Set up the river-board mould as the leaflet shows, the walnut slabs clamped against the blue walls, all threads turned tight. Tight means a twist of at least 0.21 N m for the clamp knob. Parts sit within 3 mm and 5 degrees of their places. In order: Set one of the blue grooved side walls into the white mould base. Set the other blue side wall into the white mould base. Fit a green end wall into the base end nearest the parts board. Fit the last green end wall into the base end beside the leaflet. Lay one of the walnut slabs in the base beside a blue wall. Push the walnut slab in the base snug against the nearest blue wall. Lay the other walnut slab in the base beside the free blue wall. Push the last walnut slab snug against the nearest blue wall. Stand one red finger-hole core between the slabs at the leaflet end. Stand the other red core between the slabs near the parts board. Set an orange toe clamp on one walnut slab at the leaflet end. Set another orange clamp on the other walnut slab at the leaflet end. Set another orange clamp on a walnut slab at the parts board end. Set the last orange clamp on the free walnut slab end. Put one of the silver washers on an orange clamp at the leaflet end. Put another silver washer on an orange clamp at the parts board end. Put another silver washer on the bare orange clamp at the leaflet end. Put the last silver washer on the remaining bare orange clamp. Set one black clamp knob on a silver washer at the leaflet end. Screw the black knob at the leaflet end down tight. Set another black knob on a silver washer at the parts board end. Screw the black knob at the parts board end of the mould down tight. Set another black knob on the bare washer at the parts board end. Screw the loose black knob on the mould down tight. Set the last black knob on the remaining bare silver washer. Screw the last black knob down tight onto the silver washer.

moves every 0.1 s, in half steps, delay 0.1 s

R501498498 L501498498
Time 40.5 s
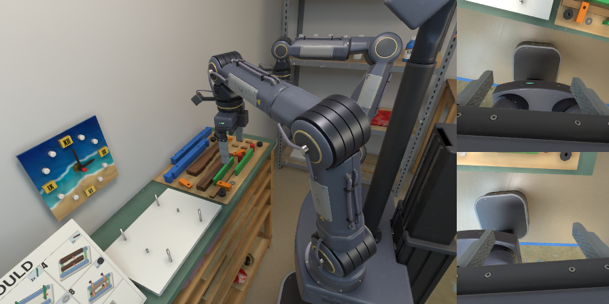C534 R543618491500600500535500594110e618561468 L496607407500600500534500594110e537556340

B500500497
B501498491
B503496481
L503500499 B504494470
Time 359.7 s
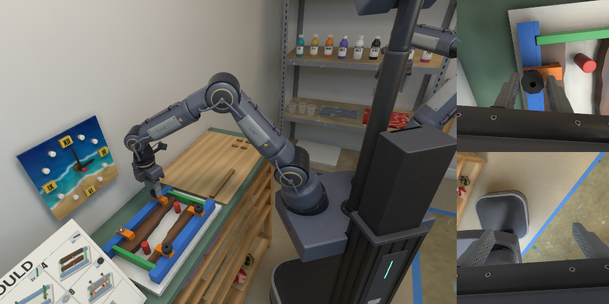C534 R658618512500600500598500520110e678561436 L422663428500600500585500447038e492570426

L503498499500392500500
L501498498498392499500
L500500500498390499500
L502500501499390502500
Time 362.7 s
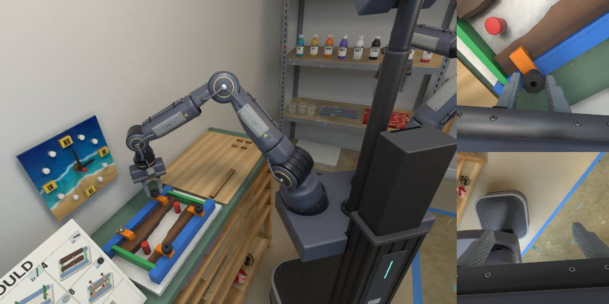C534 R658618512500600500598500520110e678561436 L422663428500600499408500461029e492574446

L503498499500510500500
L503498499500548500500
L503498499502586501500
L503498499503604499500
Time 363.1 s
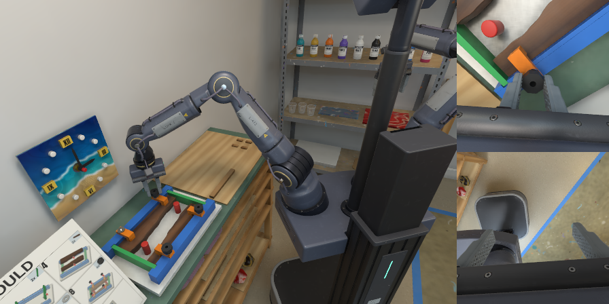C534 R658618512500600500598500520110e678561436 L422663428500600499403500474028e492574445

L503498499501608498500
L503498499500610500500
L503498499501610498500
L503498499501610498500
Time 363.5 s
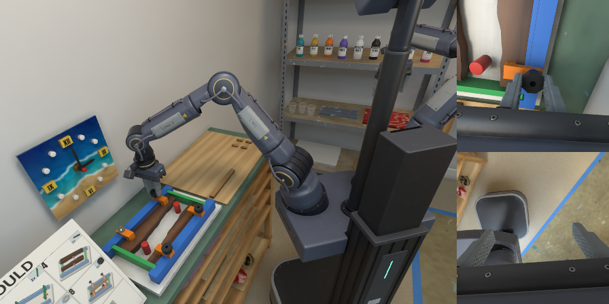C534 R658618512500600500598500520110e678561436 L422663428500600499412500548028e492572440

L503498499501608498500
L503498499501608498500
L503498499501608498500
L503498499501610498500
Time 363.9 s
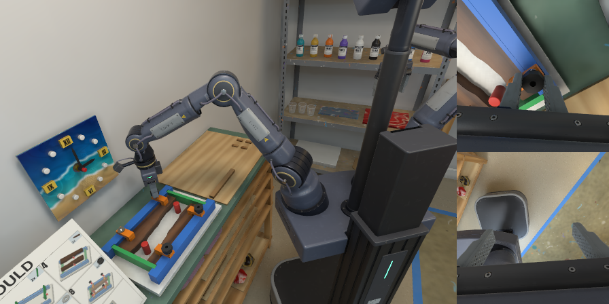C534 R658618512500600500598500520110e678561436 L422663428500600500471500596028e493571435

L502498501501610498500
L502498501499610497500
L502498501499610497500
L502498501501610498500
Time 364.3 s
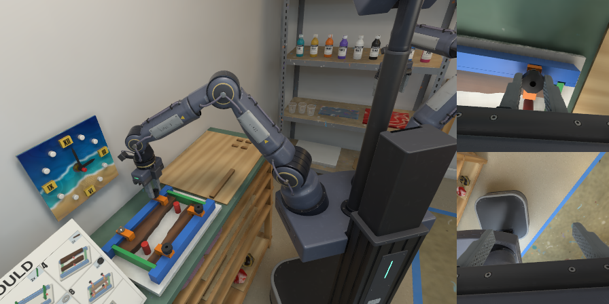C534 R658618512500600500598500520110e678561436 L422663428500600500548500588028e492571431

L502498501500610500500
L502498501500610500500
L502498501500610500500
L502498501500608500500
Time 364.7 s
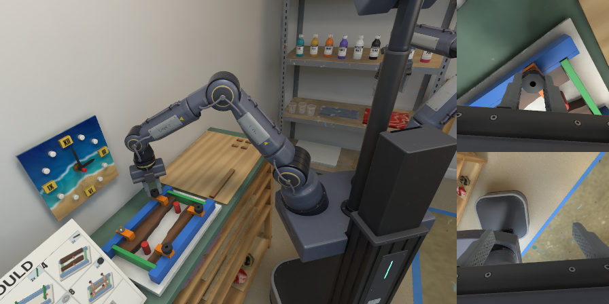C534 R658618512500600500598500520110e678561436 L422663428500600500596500528028e492570428

L502498501500610500500
L502498501500610500500
L502498501500610500500
L504498502500610500500
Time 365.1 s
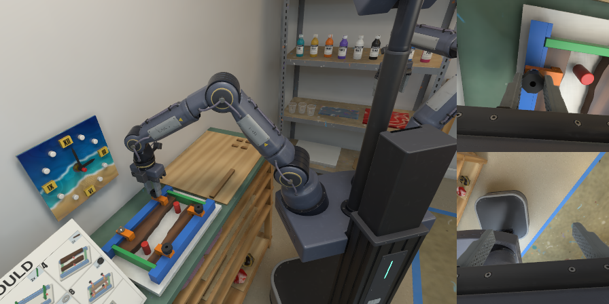C534 R658618512500600500598500520110e678561436 L422663428500600500588500452028e492570426

L504498502500602500500
L504498500500562500500
L504498500500522500500
hold
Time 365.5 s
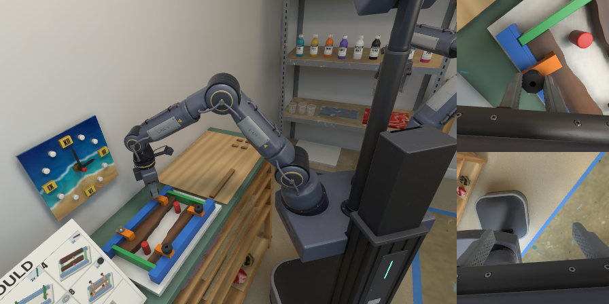C534 R657618512500600500598500520110e678561436 L422663428500600500541500409028e492570424

hold
L503498499500500500500
hold
hold
hold
L503498499500500500500
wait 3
L503498499500500500510
hold
hold
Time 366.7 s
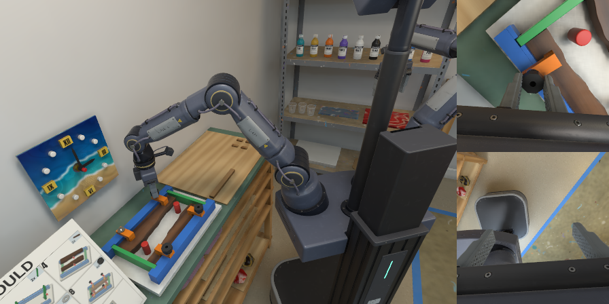C534 R658618512500600500598500520110e678561436 L422663428500600500538500408028e492570424

hold
L501498498500498500500
L501498498500466500500
L502498501500424500500
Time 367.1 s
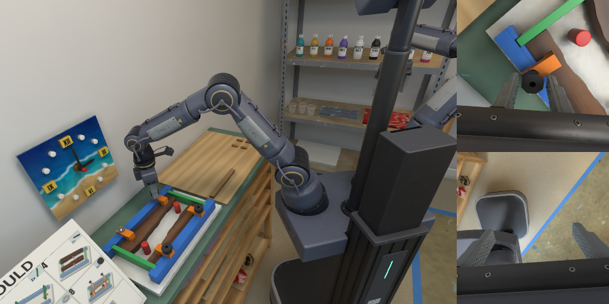C534 R658618512500600500598500520110e678561436 L422663428500600500541500409038e492570424

L504498502500398500500
L502500501500394500500
L501500498500390500500
L501498498500392500500
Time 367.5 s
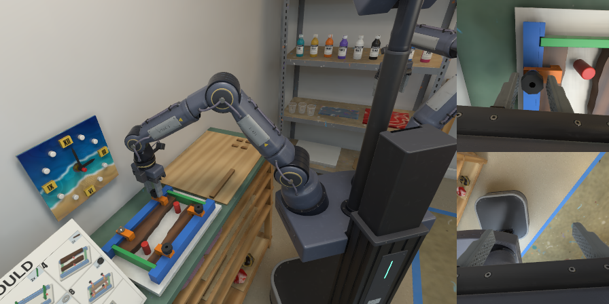C534 R658618512500600500598500520110e678561436 L422664428500600500590500457038e492570426

L501498498500390500500
L502498501498392499500
L502498501500390500500
L503498499500392500500
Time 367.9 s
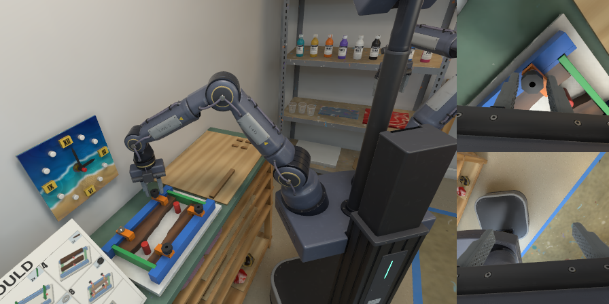C534 R658618512500600500598500520110e678561436 L422663429500600500594500534038e492570428

L502498496500390500500
L501500498500392500500
L500500500500392500500
L503498499500392500500
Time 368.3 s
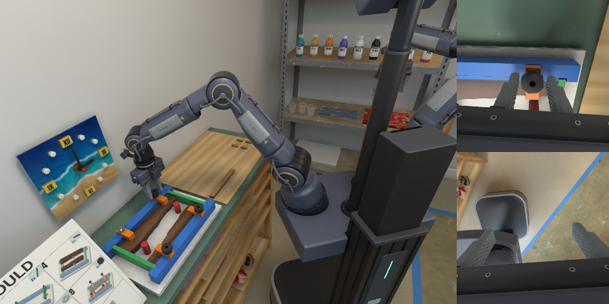C534 R658618512500600500598500520110e678561436 L422664428500600500542500591038e492571431

L503498499500392500500
L503498499500390500500
L500498500500388500500
L501498498500390500500
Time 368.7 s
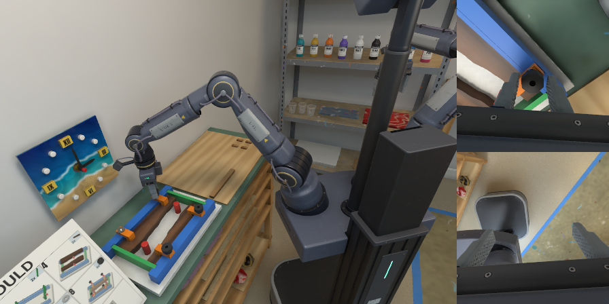C534 R658618512500600500598500520110e678561436 L422663428500600500466500594038e492571435

L503500499500390500500
L503498499500390500500
L501498498500392500500
L501498498500390500500
